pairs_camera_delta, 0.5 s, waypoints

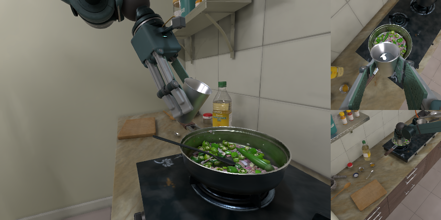R 59 -21 420, 47 88 -5, -63 29 -72, 63. Camera 345, -8 -97 -24

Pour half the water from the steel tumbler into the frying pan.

position x=+0 y=+4 z=+2 rotation rx=+2.5 ry=-1.1 rz=+3.2 grip=-8
